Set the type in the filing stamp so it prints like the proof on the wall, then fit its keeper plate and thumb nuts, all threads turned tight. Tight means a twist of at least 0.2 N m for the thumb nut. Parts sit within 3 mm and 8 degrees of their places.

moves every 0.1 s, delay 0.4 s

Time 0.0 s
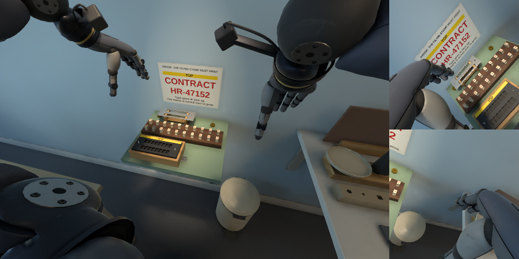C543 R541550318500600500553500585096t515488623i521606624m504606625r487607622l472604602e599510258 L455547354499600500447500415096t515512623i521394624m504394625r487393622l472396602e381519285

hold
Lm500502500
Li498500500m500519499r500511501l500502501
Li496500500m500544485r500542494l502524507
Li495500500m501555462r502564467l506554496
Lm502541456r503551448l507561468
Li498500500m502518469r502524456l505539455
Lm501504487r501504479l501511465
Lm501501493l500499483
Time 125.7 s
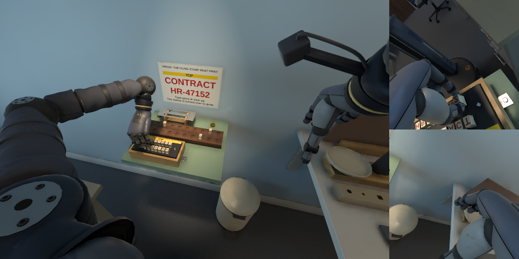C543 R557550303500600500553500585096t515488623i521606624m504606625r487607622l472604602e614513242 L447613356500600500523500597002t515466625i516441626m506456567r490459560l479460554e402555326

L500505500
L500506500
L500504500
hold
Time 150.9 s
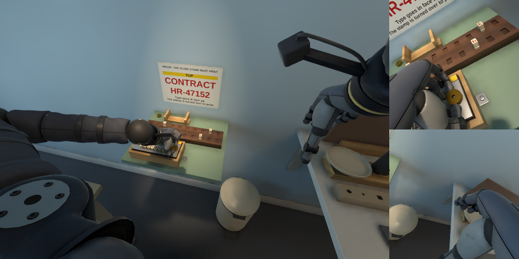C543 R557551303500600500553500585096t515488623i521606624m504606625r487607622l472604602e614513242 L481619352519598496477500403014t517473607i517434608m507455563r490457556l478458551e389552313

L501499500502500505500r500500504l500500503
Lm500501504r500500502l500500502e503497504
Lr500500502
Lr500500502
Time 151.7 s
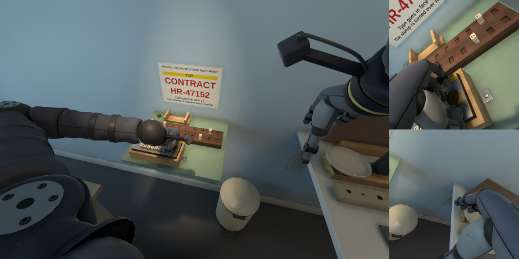C543 R557551303500600500553500585096t515488623i521606624m504606625r487607622l472604602e614513242 L480619352500600501477501403021t517478607i517428608m507456574r490459564l478460558e395554320

L494500490
L505500496i500502499
L513500496i500504498
L516499493
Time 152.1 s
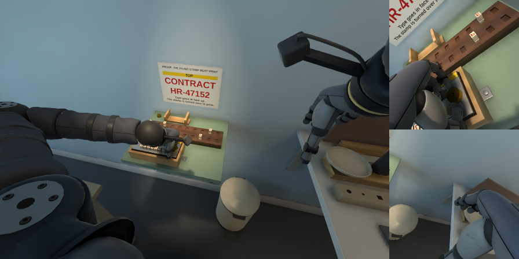C543 R557551303500600500553500585096t515488623i521606624m504606625r487607622l472604602e614513242 L479619350500600500477501403021t517478607i517428608m507456574r490460566l479460559e394554318

L515500485i501507498
L511500485i501509498
L511500516i502512497
L512500548i501511497
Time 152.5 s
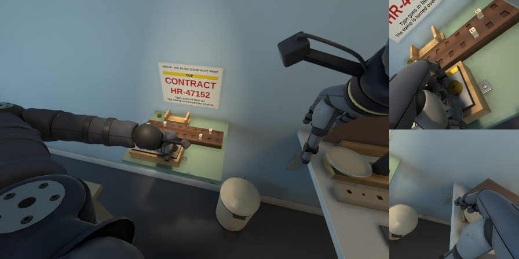C543 R557551303500600500553500585096t515488623i521606624m504606625r487607622l472604602e615513242 L479619348500600501478501403023t517478607i516423609m507456574r490460566l478461560e394554318

L504500535i500501500
L492500505i499497501
L485499494
L482499497
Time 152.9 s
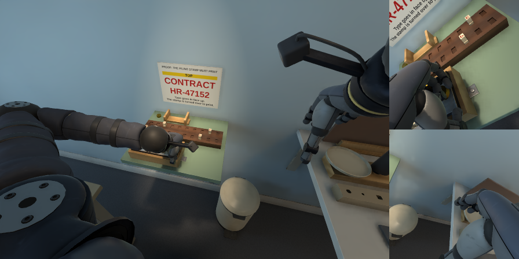C543 R557551303500600500553500585096t515488623i521606624m504606625r487607622l472604602e614513243 L484619349500600501477501403020t517478607i517429607m507456574r490460566l478461560e398556323

L483500503t494501499
L484501505i500499500
L486501491500500500500t491497497
L491501474t494496497
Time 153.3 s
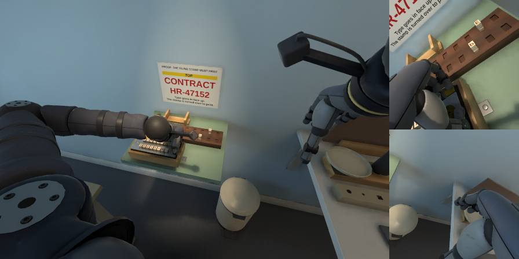C543 R557551303500600500553500585096t515488623i521606624m504606625r487607622l472604602e614513242 L483619356500600500477500403020t522478607i517429607m507456574r490460566l478461560e397556322

L500500477t499498499
L508499491t502500501
L513500495
L515500493i501505499
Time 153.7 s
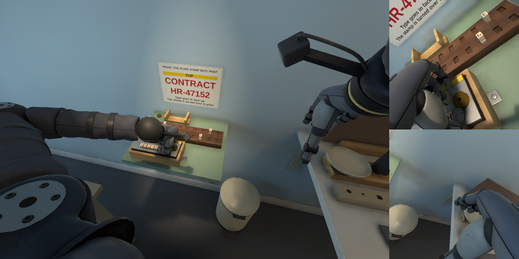C543 R557551303500600500553500585096t515488623i521606624m504606625r487607622l472604602e614513242 L478619354500600500477500403022t516479606i517428607m507456574r490460566l478461560e393554317

L514500485
L511500485i501509499
L512501515i501512497
L512501547i501511497e516499515
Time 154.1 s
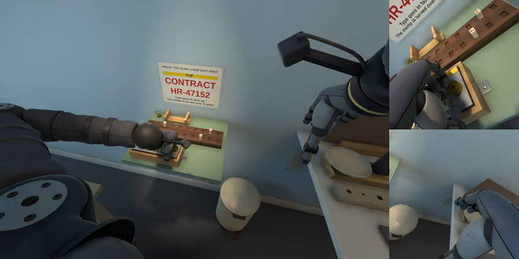C543 R557551303500600500553500585096t515488623i521606624m504606625r487607622l472604602e614513242 L479619348500600501478501403023t516478606i516423608m507456574r490460566l478461560e394554318

L503500535i500501499e508495507
L492499506i499497501e493495494
L485499494e488497488
L482499497
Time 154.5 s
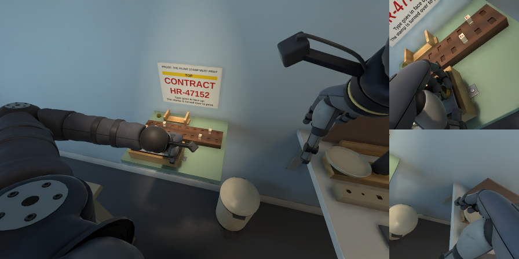C543 R557551303500600500553500585096t515488623i521606624m504606625r487607622l472604602e614513243 L484619349500600500477500403021t516478606i517429608m507456574r490460566l478461560e398557323

L483500503i500499500
L484501505t492499499
L486501490t492497498
L490501474t494496498
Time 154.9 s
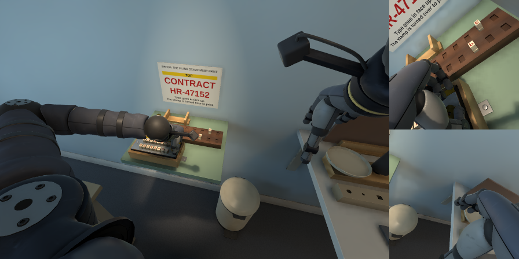C543 R557551303500600500553500585096t515488623i521606624m504606625r487607622l472604602e614513242 L483619356500600500477500403020t521478607i517429607m507456574r490460566l478461560e398555322

L500500478t499498499
L508499491t502500500
L513500495
L515500493i501504499
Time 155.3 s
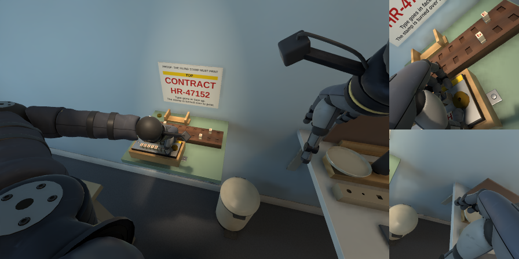C543 R557550303500600500553500585096t515488623i521606624m504606625r487607622l472604602e614513242 L478619354500600500477500403022t516479607i517428607m507456574r490460566l478461560e393553317

L514500485i501506499
L512500485i501508498
L512501515i501512497
L511500547i501511497
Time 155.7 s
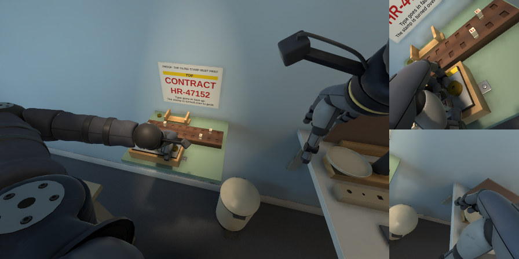C543 R557550303500600500553500585096t515488623i521606624m504606625r487607622l472604602e614513242 L479619348500600501478501403023t516478606i516423608m507456574r490460566l478461560e394554318

L503500535i500501500
L493500505i499497501
L486499494
L482499497
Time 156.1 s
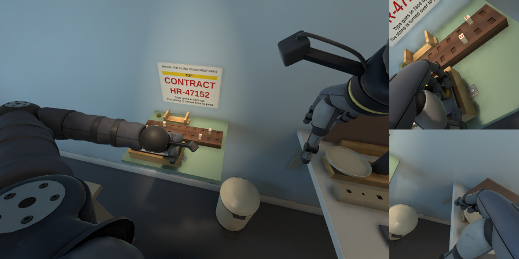C543 R557550303500600500553500585096t515488623i521606624m504606625r487607622l472604602e614513243 L484619349500600500477500403021t516478606i517429607m507456574r490460566l478461560e398556323

L482501503t495500500
L484502505t492499500
L486501490t491497499
L491501474
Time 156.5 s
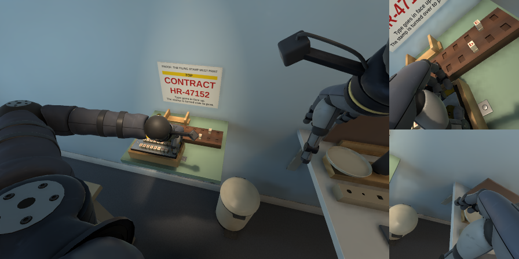C543 R557551303500600500553500585096t515488623i521606624m504606625r487607622l472604602e614513242 L483619356500600500477500403020t521478606i517429607m507456574r490460566l478461560e398556322

L500500478t499499499
L508499491t502500500
L513500495t503500500
L515500493i501504499
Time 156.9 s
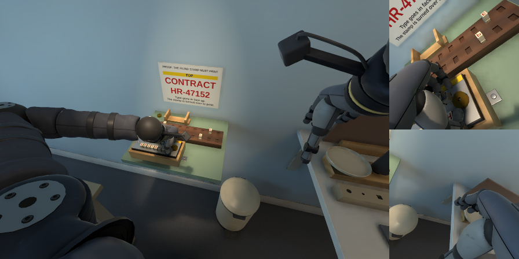C543 R557550303500600500553500585096t515488623i521606624m504606625r487607622l472604602e614513242 L478619354500600500477500403021t516479607i517428607m507456574r490460566l478461560e393554317

L514500485i501506498
L512500485i501508498
L512501515i501512497e513500512
L511500547i501511497
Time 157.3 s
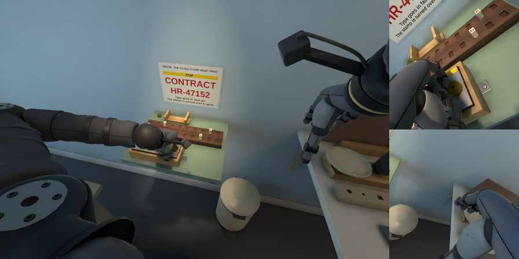C543 R557550303500600500553500585096t515488623i521606624m504606625r487607622l472604602e614513242 L479619348500600501478501403023t516478606i516423609m507456574r490460566l478461560e394554318

L503499535i500501500
L492501505i500497501
L486499494i499496501
L483499497
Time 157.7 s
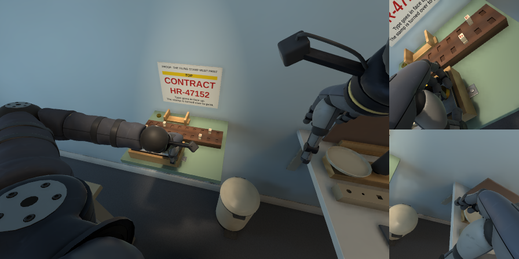C543 R557551303500600500553500585096t515488623i521606624m504606625r487607622l472604602e614513243 L484620349500600500477500403021t517478606i517429607m507456574r490460566l478461560e398556323

L483501503t494501500
L484502505
L486502490t491497499
L490501474t494497498
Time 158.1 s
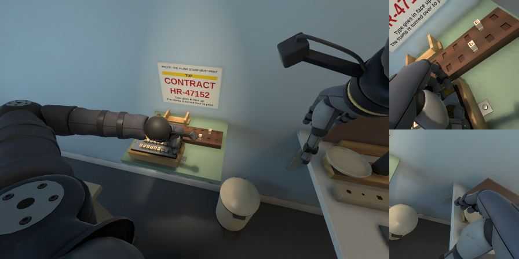C543 R557551303500600500553500585096t515488623i521606624m504606625r487607622l472604602e614513242 L484620356500600500477500403020t520477606i517430607m507456574r490460566l478461560e398555322

L499499478t499499499
L508499491t502500500
L514500495
L516500493i501504499
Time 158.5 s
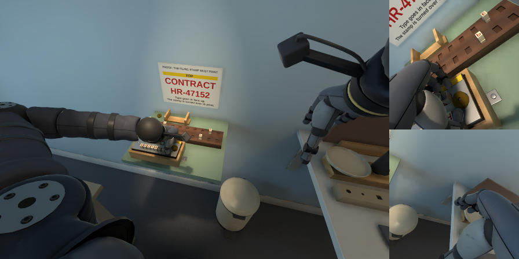C543 R557551303500600500553500585096t515488623i521606624m504606625r487607622l472604602e614513242 L478620354500600500477500403022t516479607i517428607m507456574r490460566l478461560e394554318

L514500485t501500500i501507499
L511500485i501509499
L511501516i501512497
L511500548i501510497
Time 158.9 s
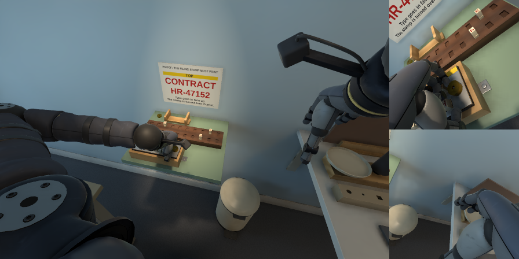C543 R557551303500600500553500585096t515488623i521606624m504606625r487607622l472604602e614513242 L479620348500600501478501403023t516478606i516423608m507456574r490460566l478461560e394554318

L504500535i500501499
L493500505i499497501
L485499494
L482499497t497500500
